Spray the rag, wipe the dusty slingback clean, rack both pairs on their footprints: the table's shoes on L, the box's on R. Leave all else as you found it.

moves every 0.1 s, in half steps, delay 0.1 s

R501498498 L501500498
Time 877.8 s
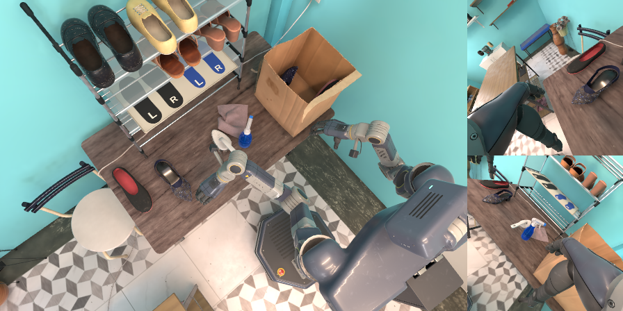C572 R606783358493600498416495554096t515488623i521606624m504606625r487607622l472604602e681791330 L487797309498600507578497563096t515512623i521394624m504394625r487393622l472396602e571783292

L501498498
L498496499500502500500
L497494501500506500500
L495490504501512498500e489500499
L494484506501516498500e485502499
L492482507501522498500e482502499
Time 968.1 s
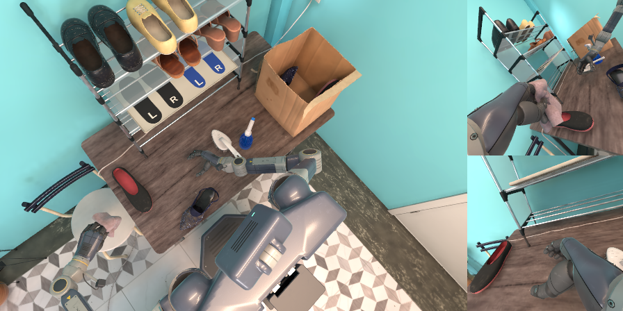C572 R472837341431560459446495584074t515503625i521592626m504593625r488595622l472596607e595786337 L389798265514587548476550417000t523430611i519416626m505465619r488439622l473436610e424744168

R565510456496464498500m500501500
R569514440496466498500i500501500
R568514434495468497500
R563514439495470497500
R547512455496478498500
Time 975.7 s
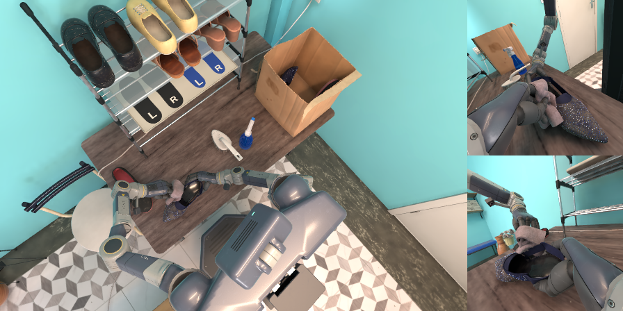C572 R465854317436554446425466556049t517516625i521581625m503580625r487580621l472575609e587807313 L438847306532593482413522456000t524430611i518417626m505466619r488439622l473436610e412765245

hold
hold
hold
L498506483499504502500
L488506464498504504500
L481502451502504508500i502516499
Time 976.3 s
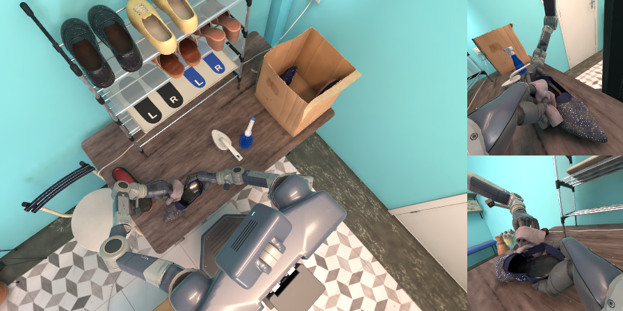C572 R465854317436554446424466556049t517516625i521581626m504580625r487579621l473574609e586807313 L437847304532593482413522457000t524430611i518417626m505466619r488439622l473437609e411765243

L480496446508502514500
L491498470504502509500
L509504512494502494500
L524506540491502491500
R500498500 L532504545496502495500
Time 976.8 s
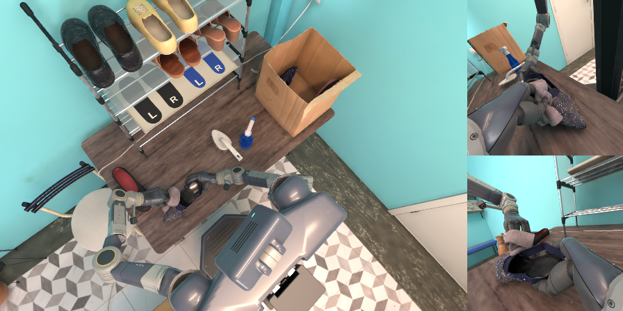C572 R465854317436555446424466556049t518516625i521581626m504580625r487579621l473574609e587807314 L435848301530594482412520458000t524431611i518417626m505466619r488439622l473437609e410764241

Rm501483497r501494500l500498500 L521502520498500499500t497490493
L497498485r500501500
L483496461504500505500
L480496448509502512500
L492500473505502507500
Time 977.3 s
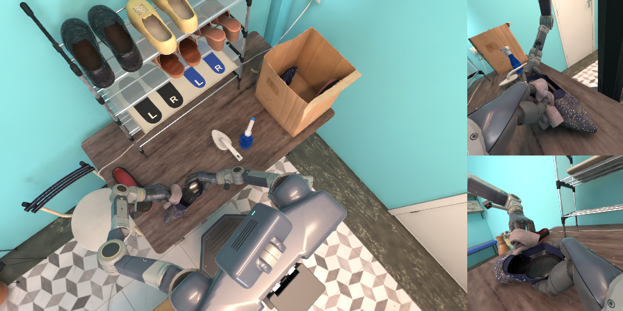C572 R465854317436554446424466556049t517515625i521580626m504579626r488579622l473574609e586807314 L434847299528594483411519458000t524430611i518416626m505465619r488439622l473437609e408762236

L508506514494500494500
L524506540491500491500
L532504545
L521502520498500499500
Rt503552479i499470492r500493499l500498500 L496500486
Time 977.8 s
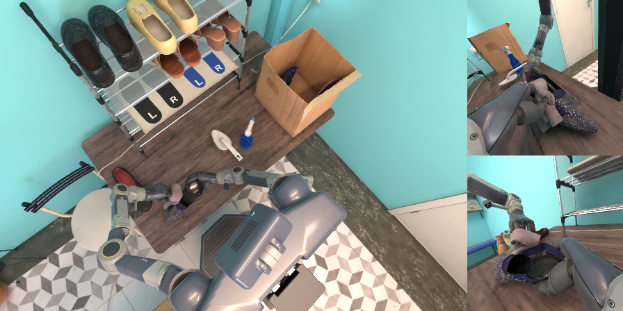C572 R465854318436555446424466556049t517514625i521579626m504579626r488578622l472573609e587807314 L437848304531593481412520457000t524430611i518417626m505465619r488439622l473437609e411765243

L483498461503500504500
L480496448509502512500
L488496459509502512500
L495500479
hold
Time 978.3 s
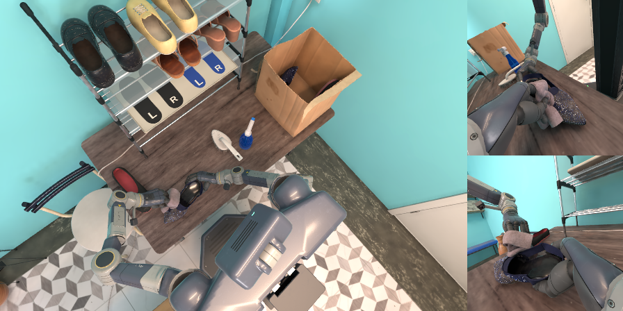C572 R465854317436555446424466555049t517515625i520579626m504579626r488578622l472573609e586807314 L433847295525596486411517458000t524430611i518416626m505465619r488439622l473437609e407761233

L501500498499500502500
hold
hold
L498486499
R500498500499502502500 L496474503
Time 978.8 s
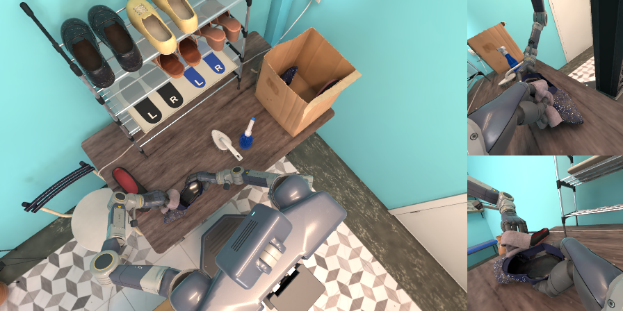C572 R465854317436555446424466556049t517515625i520579626m504579626r488578622l472573609e586807314 L433847295525596486411517458000t524430611i518416626m505465619r488439622l473437609e407760233

R498500499492502493500l501497500 L508472502507500508500
R497504501485502482500 L526476498513500518500
R496504503481502476500 L540486494517500523500
R498504504481500476500 L546496491521500525500
R496504503482500479500 L535510494515500519500
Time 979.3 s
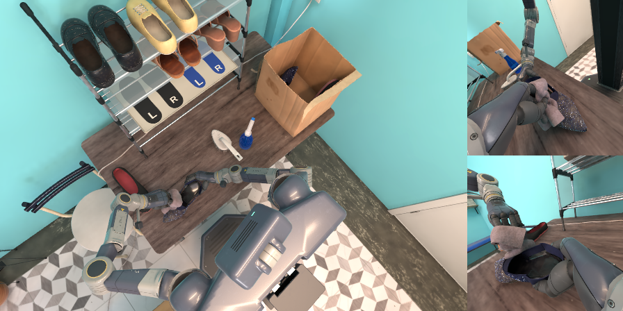C572 R464855317445557439421487559049t517515625i520579626m504579626r488578622l472572610e584800330 L439842295508600497409506460000t524430611i518416626m505465619r488439622l473437609e404751225

R495504504484502480500 L518522496509500509500t497490492
R496500503491502488500 L508522498
R500498500497500496500 L504516497
hold
hold
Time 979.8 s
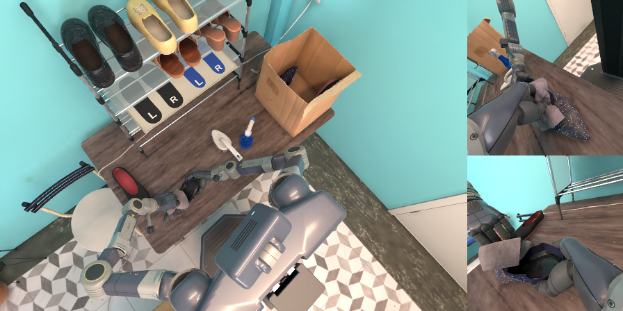C572 R463856318450558435420499560049t517515625i520579626m504579626r488578622l472572610e580794340 L442847295504600501409504460000t523430611i518416626m505465619r488439622l473437609e405753225

R501498498 L501500498
hold
hold
hold
L491502491
L474508472496498498500
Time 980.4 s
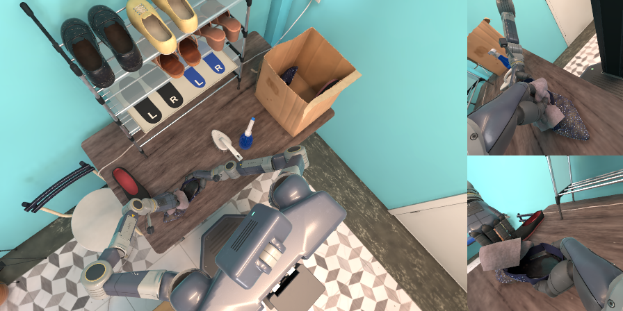C572 R463856318450558435420499560049t517515625i520579626m504579626r488578622l472572610e580794340 L441847294504600501409504460000t523430611i518416626m505465619r488439622l473437609e404753224

L463514459496498495500
L460518456497500494500
L467516452501500503500
L477512446511500517500
L494504460517504523500
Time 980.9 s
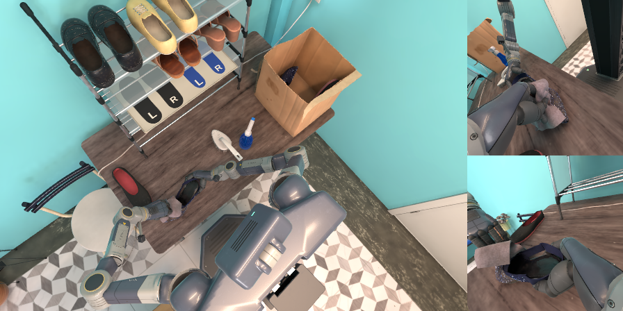C572 R463856318450558435420499560049t517515625i520579626m504579626r488578622l472572610e580794340 L432851283504600501409504459000t523430611i518416626m505465619r488439622l473437609e405754212

L515494490516510520500
L526490512511516517500
L527494517509518516500
L515502510
L493508496497494496500
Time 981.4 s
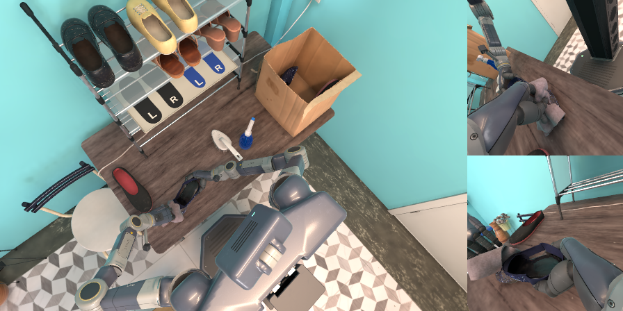C572 R463856318450557435420499560049t517515625i520579626m504579626r488578622l472572610e580794340 L435851283487598514405492469000t523430611i518416626m505465619r488440622l473437609e404749213

L479510484492486486500
L474508481491484484500
L485500499487488482500
L503490529481494476500
L509496525489498487500
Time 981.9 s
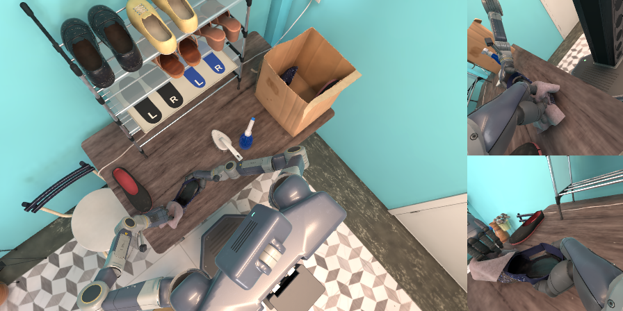C572 R463856318450558435420499560049t517515625i520579626m504579626r488578622l472572610e580794340 L432851283504600502409504459000t523430611i518416626m505465619r488440622l473437609e405755214

L499512486506500510500
L499510468515504522500
L512494486515510519500
L523490508512516516500
L527494517509516516500
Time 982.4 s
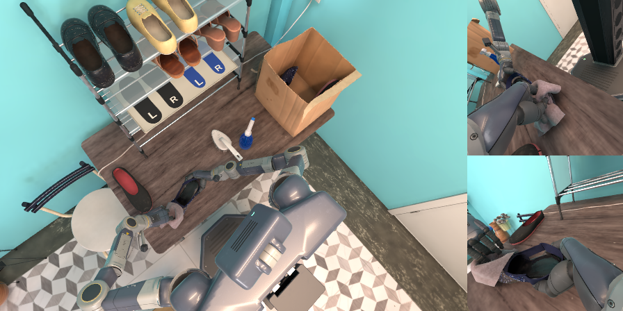C572 R463856317450558435420499560049t517515625i520579626m504579626r488578622l472572610e580794340 L433852281492599510407496464000t523430611i518416626m505465619r488440622l473437609e404751212

L517502511
L493508496497496496500
L478512486493488487500
L471510482490484485500
L480502498487486482500
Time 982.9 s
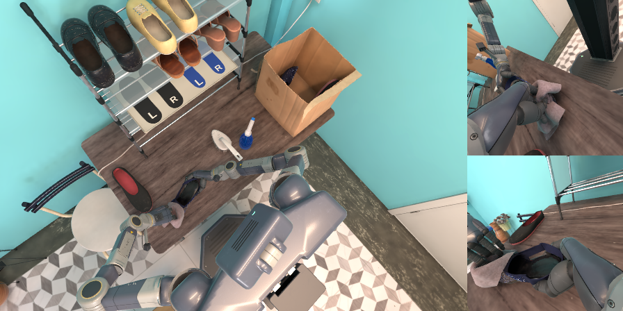C572 R463856318450558435420499560049t517515625i520579626m504579626r488578622l472572610e580794340 L432853280494600508408498462000t523430611i518416626m505465619r488440622l473437609e405753211

L500492530483492477500
L509496525
L500510484504500509500
L499510468515504522500
L511500483515510522500
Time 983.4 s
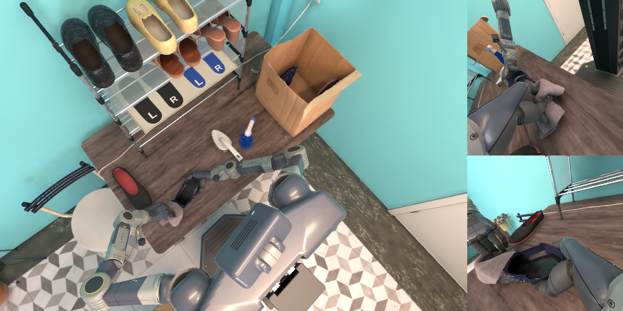C572 R463856318450558435420499560049t517515625i520579626m504579626r488578622l472572610e580794340 L432854281497600506408500460000t523430611i518416626m505465619r488440622l473437609e405754211

L522494505511516517500
L528494515509518516500
L526498514511516517500
R502498496497500501500 L526502507510518519500
L526504503511520522500
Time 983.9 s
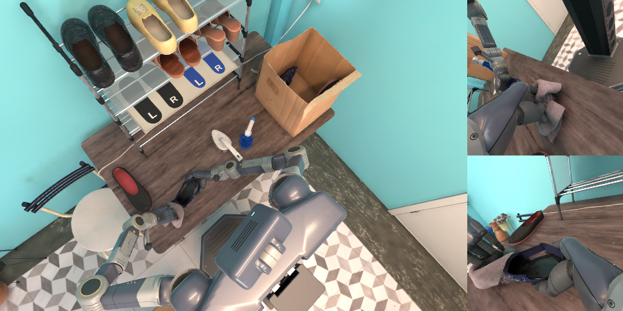C572 R463856318450558435420499560049t516515625i520579626m504579626r488578622l472572610e580794340 L436852283484597516404489473000t524430612i519418626m505466619r488440622l473437609e404748216

L526506503510520524500
L526508503510520524500
L526508503510522524500l500501500
L531510501507518524500t497488491i502514499
L533510498500506521500
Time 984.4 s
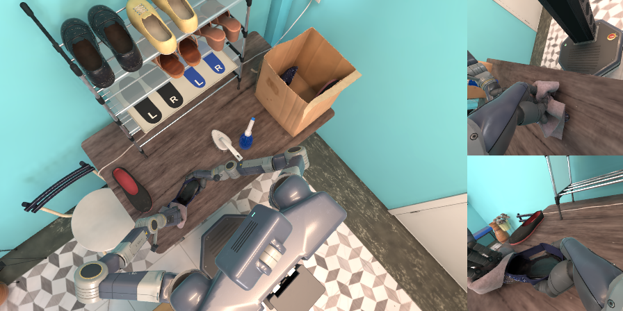C572 R464856318450558435420499561049t516515625i520579626m504579626r488578622l472572610e580794340 L441852284468590529405470490000t524431612i518419626m505466618r488440622l473437609e406735234

L527512505505516523500
L517512511510528533500
L517508511511526534500m500498501
L519506511509518530500
L527508517507516529500
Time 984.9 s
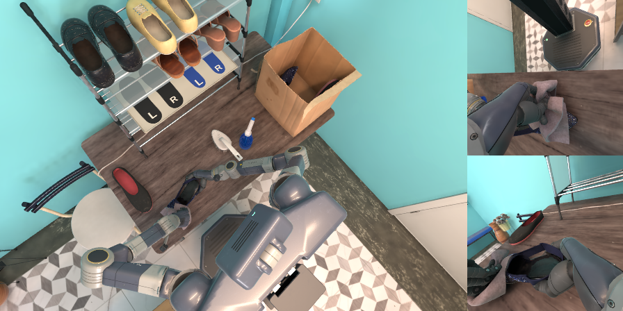C572 R464856318450558435421499561049t516515625i520579626m504579626r488578622l472572610e580794340 L447854285452577542417445506000t524431612i518417626m505468617r489446619l473438609e405747234

L537512532505516528500
L543510542503512520500
L544502545501506510500
Lm500495504
L488504498
